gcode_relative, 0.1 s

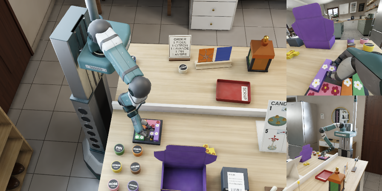R 348 -182 838, 71 10 -70, 14 -99 0, 10, tips 15 30 124, 15 65 125, 7 45 63. Base. Camera 648 -982 2373, -22 54 -81, 95 30 -6

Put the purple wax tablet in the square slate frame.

G91 G1 X0.2 Y0.1 Z-1.2 A0.0 B0.0 C0.0 S0.0
